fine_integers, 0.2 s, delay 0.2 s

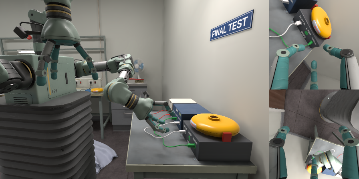R 333 -260 351, 0 0 -100, 0 100 0, 142, tips 0 -82 147, 71 41 147, -71 41 147. L 624 -59 150, 82 21 -53, 52 11 84, 59, tips 0 38 147, 32 -19 146, -33 -19 147. Base. Camera 602 -616 386, -19 97 -18, 98 19 -1
33320,-25980,35085,-1,-31386,-10,14210,0,-8183,14668,7070,4081,14674,-7071,4080,14674,62448,-5899,14989,14550,18256,10219,5906,0,3771,14658,3214,-1874,14622,-3258,-1891,14676,0,0,0

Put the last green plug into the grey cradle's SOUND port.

done
